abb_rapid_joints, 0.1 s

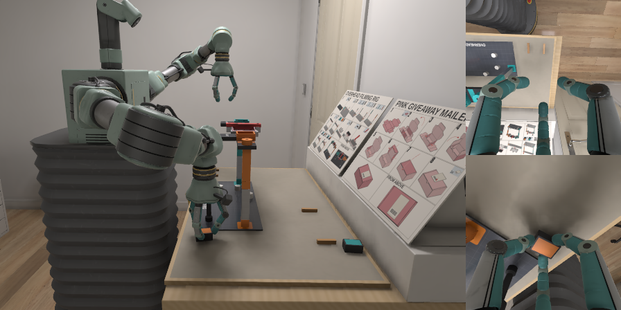R joints 86 58 -108 138 -135 92 42, 327 -250 39, 0 0 -100, -98 -21 0, 33, tips 0 -24 146, 22 12 146, -21 12 146. L joints 127 68 -94 116 -119 143 118, 355 358 338, 0 0 -100, -53 85 0, 53, tips 0 35 146, 29 -18 146, -29 -17 146. Torso joints 425. Base. Camera 391 -1045 455, 1 97 -25, 100 -1 1
T_ROB_R: MoveAbsJ [86.0,58.3,-107.9,137.8,-135.4,92.5,42.1], vmax, fine, tool0;
T_ROB_R: g_MoveTo 32.7;
T_ROB_R: Set_thumb [0.0,-24.0,145.9];
T_ROB_R: Set_index [21.7,12.3,146.1];
T_ROB_R: Set_middle [-21.1,11.6,146.1];
T_ROB_L: MoveAbsJ [126.8,68.1,-94.0,116.3,-119.4,142.5,118.4], vmax, fine, tool0;
T_ROB_L: g_MoveTo 52.5;
T_ROB_L: Set_thumb [0.0,34.5,146.2];
T_ROB_L: Set_index [29.4,-17.6,146.5];
T_ROB_L: Set_middle [-29.4,-17.0,146.4];
Set_torso [424.5];
Set_base [0.0,0.0,0.0];

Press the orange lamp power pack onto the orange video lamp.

T_ROB_R: MoveAbsJ [90.9,58.4,-106.9,139.1,-130.9,94.7,41.6], vmax, fine, tool0;
T_ROB_R: g_MoveTo 17.8;
T_ROB_R: Set_thumb [0.0,-12.3,141.4];
T_ROB_R: Set_index [5.8,3.1,138.8];
T_ROB_R: Set_middle [-5.6,2.8,138.7];
T_ROB_L: MoveAbsJ [127.0,68.1,-94.0,116.2,-119.5,142.6,118.3], vmax, fine, tool0;
T_ROB_L: g_MoveTo 52.8;
T_ROB_L: Set_thumb [0.0,33.8,146.3];
T_ROB_L: Set_middle [-29.0,-17.0,146.3];
